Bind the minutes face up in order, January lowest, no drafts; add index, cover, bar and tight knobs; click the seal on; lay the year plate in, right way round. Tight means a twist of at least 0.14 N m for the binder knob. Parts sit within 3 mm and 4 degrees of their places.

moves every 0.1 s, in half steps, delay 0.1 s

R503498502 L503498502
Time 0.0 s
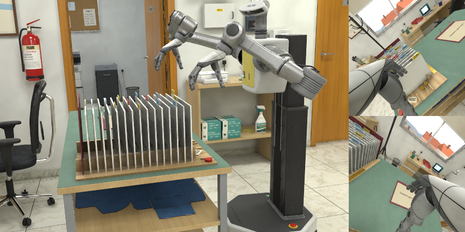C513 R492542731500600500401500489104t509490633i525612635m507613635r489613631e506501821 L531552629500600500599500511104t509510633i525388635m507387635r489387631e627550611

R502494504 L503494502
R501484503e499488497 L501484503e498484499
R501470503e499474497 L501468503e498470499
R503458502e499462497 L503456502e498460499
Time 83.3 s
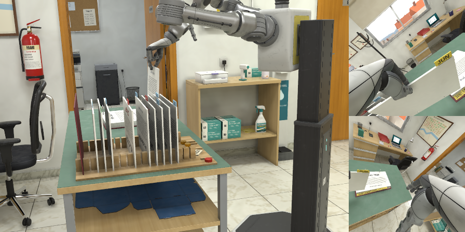C513 R513508765500600500419500558104t509490633i525612635m507613635r489613631e584466821 L471539706484599495596516525000t517456634i518442635m507452568r489453560e497479630

L424500586492498533500t505465482e472512609
L424502586492498533500t505465482e482486616
L423502588494500534500t505465482e492466625
L423500585494500534500t505466482e501466626
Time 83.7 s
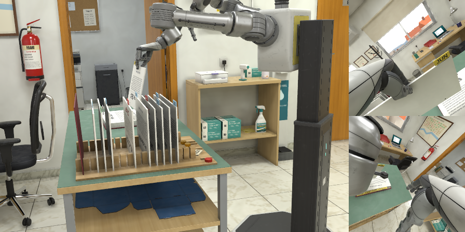C513 R513508765500600500419500558104t509490633i525612635m507613635r489613631e584466821 L453540725464592488589538525000t517456634i518442635m507452567r489453560e491480654

L422498583492500533500t505466482e509478629
L426500578493498532500t505466482e517488628
L433500570495500528500t505466482e521500618
L442500560495500525500t504466482e523514605
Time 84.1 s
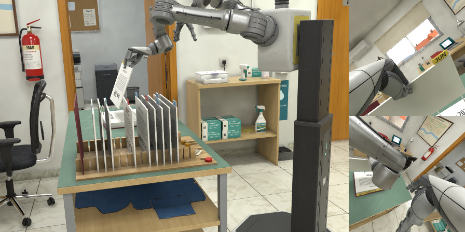C513 R513508765500600500419500558104t509490633i525612635m507613635r489613631e583466821 L435541744444581482578559523000t518455634i518441635m507452567r489453560e492474681

L458508544494500523500t504466482e520530588
L471516531495500521500t504466482e519534568
L485522514497502515500t504467482e513530548
L493520503498502511500t504467482e510522531
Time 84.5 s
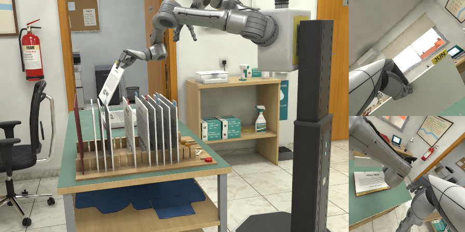C513 R513508765500600500419500558104t509490633i525612635m507613635r489613631e583466821 L424543755432570479567571521000t518455634i518441635m507452567r489453560e497478700

L499514494t504467483
L502508497t504467483
L502506497499500502500t504467483
L502502497t504467483
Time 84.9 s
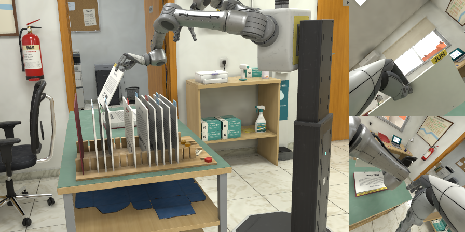C513 R513508765500600500419500558104t509490633i525612635m507613635r489613631e583466821 L423546756429567479564574520000t518455634i517441635m507452567r489453560e498480703

L502500497t504467483
Lt504467483
Lt504467483
Lt504467483
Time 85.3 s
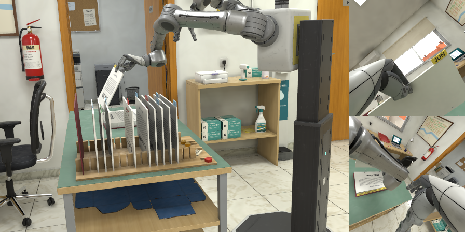C513 R513508765500600500419500558104t509490633i525612635m507613635r489613631e583466821 L423547755429567478564574520000t518455634i517441635m507452567r489453560e498481703

Lt504467483
L504496501t504467484
Lt504467484
Lt504467484
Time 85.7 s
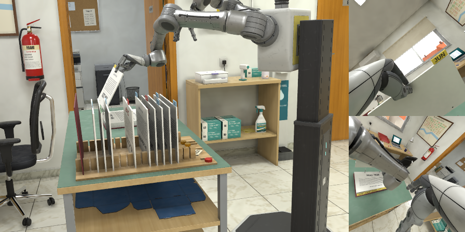C513 R513508765500600500419500558104t509490633i525612635m507613635r489613631e583466821 L423547755429567478564574520000t518455634i518441635m507452567r489453560e498481703

L506494499t504467483
L507494497t504467483
Lt504467483
Lt504467483
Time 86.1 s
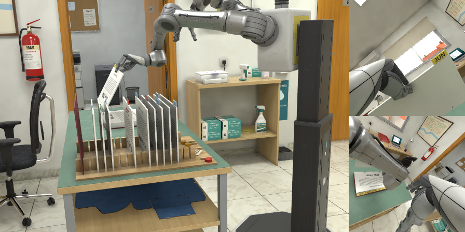C513 R513508765500600500419500558104t509490633i525612635m507613635r489613631e583466821 L423547755429567478564574520000t518455634i518441635m507452567r489453560e498481703

Lt504467483
L503498499t504467483
L504512498499500504500t504467483
L508534496497500508500t504467483e510530531
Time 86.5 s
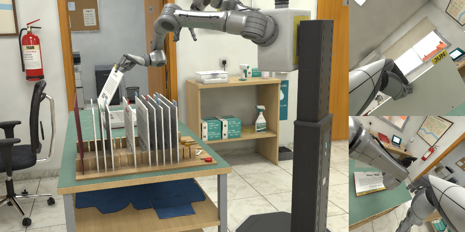C513 R513508765500600500419500558104t509490633i525612635m507613635r489613631e583466821 L423548755429567478564574520000t518455634i517441635m507452567r489453560e498481703

L519542501498500511500t504467483e515536542
L535538509498500511500t504467483e517534538
L550536515497500512500t504467483e525532546
L559538516495500514500t504467483e532534556
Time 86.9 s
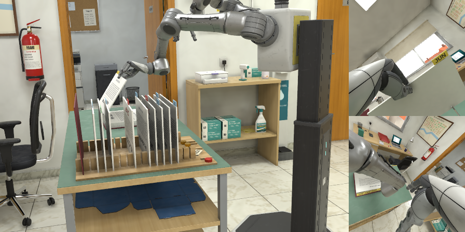C513 R513508765500600500419500558104t509490633i525612635m507613635r489613631e583466821 L427557756424562477559579518000t518455634i518441635m507452567r489453560e500486709

L561540517495500514500t504467483
L555542515495498514500t504467483i508535479
L548548515495498514500t504467483
L543552515495498514500t504467483e541566547
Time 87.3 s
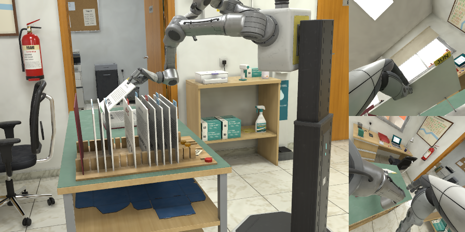C513 R513508765500600500419500558104t509490633i525612635m507613635r489613631e583466821 L438566759419553475550585516000t517456634i518442635m507452567r489453560e506494719

L540554513495500514500t504466483e543570544
L535558512497500512500t504466483i507534480e541580533
L529558507497500512500t504465482
L518556505498500511500t504465482
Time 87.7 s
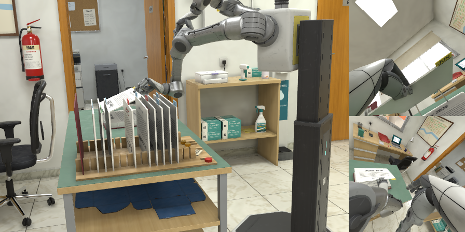C513 R513508765500600500419500558104t509490633i525612635m507613635r489613631e583466821 L445579762414544474542590513000t517457634i518442635m507452567r489453560e514509728

L511538502498500506500t504465482
L506516499t504464482
L504500498t504465482
Lt504465482
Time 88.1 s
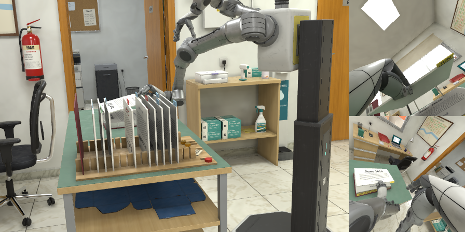C513 R513508765500600500419500558104t509490633i525612635m507613635r489613631e583466821 L446586762412540473538592512000t517457635i518443635m507452567r489453560e519521730

Lt504467484i506530483
L506502499t501484494i502514494
L507508497t500501500i500499500
L505520496502500494500
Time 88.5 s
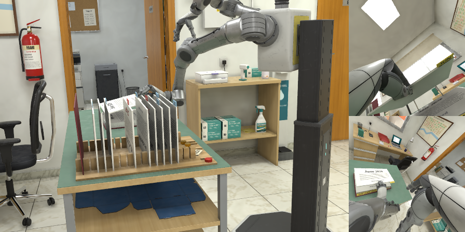C513 R513508765500600500419500558104t509490633i525612635m507613635r489613631e583466821 L447587762412540473538592512000t517458635i518443635m507452567r489453560e519521730

L498532496503500488500i500499500
L499528497504500483500t500499499i500499500
L506516499506502485500t500500499i500498500
L504508498506502485500t499503499i499494500m500500502r500501502
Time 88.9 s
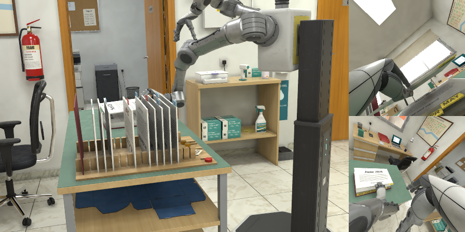C513 R513508765500600500419500558104t509490633i525612635m507613635r489613631e584466821 L447593762416548474546588514000t516462635i518440635m507452567r489453560e519523729

L496506495504500483500t500503499i499493500r500502505
L495520497504500483500m500501508r500501506
L499540497506500485500i500499500m500501504r500501506
L519538503505500486500m499501507r500501505
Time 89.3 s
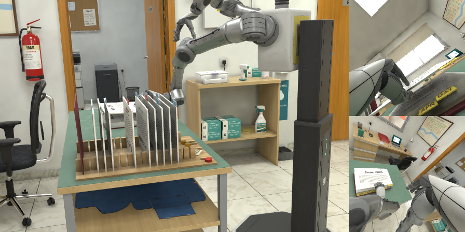C513 R513508765500600500419500558104t509490633i525612635m507613635r489613631e583466821 L446598762422558476556581517007t516466634i517433635m507453573r489455566e516521727

L544516510503500488500t500500499i499499500m499500507r500502505
L561492510505500486500t500499500i500502500
L566474499506498485500t500498500i500501500m500500503
L553458468507496483500t501488497i502511497m500500499r500500499
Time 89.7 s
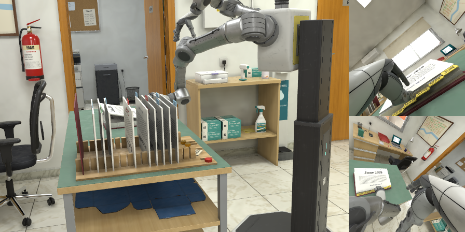C513 R513508765500600500419500558104t509490633i525612635m507613635r489613631e583466821 L456601764429567479564575520006t516466634i517434635m506453580r489457571e516520727

L535444434507494478500t500500501i500501500m501500500r499500500
L521438413509494477500t500499501i500500501m500500501r500500501
L516436405510492475500t500495498i501505498m500500499r500500499
L515438404510492475500t500501500i499498500m499500500r501500500
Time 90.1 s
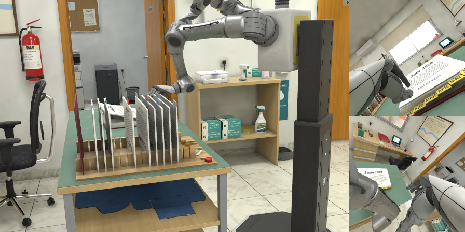C513 R513508765500600500419500558104t509490633i525612635m507613635r489613631e583466821 L464590750440578482574562526001t516462634i517437635m507453580r489457571e505501718

L515436404509492477500t500497500i500501500
L516438405507490476500t501491498i501507498m500500498r500500498e463428395
L516438405507490476500t502480493i503518493m501500496r500500497
L515438404509492477500t499504501i499496501m500500501r499500501
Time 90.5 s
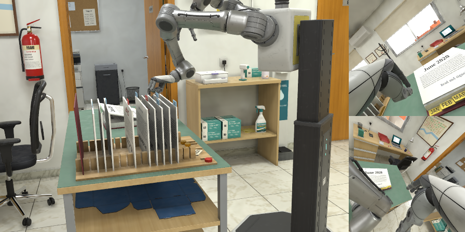C513 R513508765500600500419500558104t509490633i525612635m507613635r489613631e583466821 L467577730456589485582546534000t518455633i518443634m506453579r490457570e495482697

L516436405509492477500i499494502m500500502
L516438405509492477500i499494502
L516438405509494477500t499504501m500500501r500500501
L517442403507494476500
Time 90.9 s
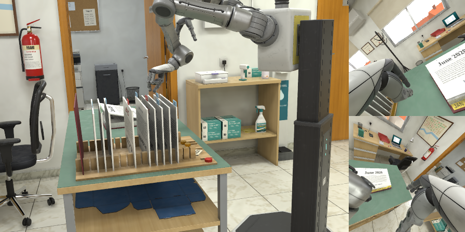C513 R513508765500600500419500558104t509490633i525612635m507613635r489613631e583466821 L471565710472596490586529541000t517461634i517438635m507453580r489457571e493467669

L519444401506494477500t500501500
L519448401506496480500
L520454400507498483500
L520462395506500485500
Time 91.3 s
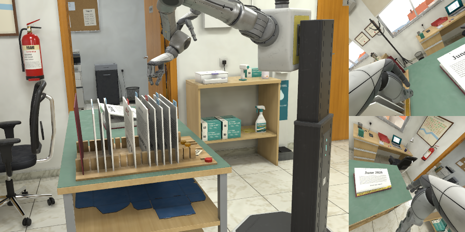C513 R513508765500600500419500558104t509490633i525612635m507613635r489613631e584466821 L475554689488599495588513545001t516462634i517437635m507453580r489457572e501457637

L520468395505502486500
L523474395503504488500
L523478395502506489500
L524484393501506491500
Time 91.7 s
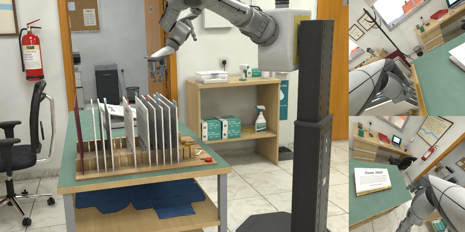C513 R513508765500600500419500558104t509490633i525612635m507613635r489613631e584466821 L480548666497600499590503543001t516462634i517437635m507453580r489457572e519461603

L524488393503508492500e626578390
L524490393502508494500
L524492393502508494500
L525494391501510496500
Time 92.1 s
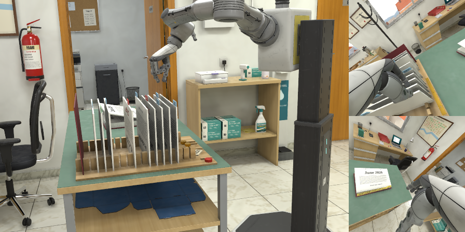C513 R513508765500600500419500558104t509490633i525612635m507613635r489613631e584466821 L485545643503600501593497537001t516462634i517437635m507453580r489457572e547477579

L523496395501510496500e619520467
L523508402500512500500e609480482
L522522414498514506500e594458494
L519528436497512508500e561454503
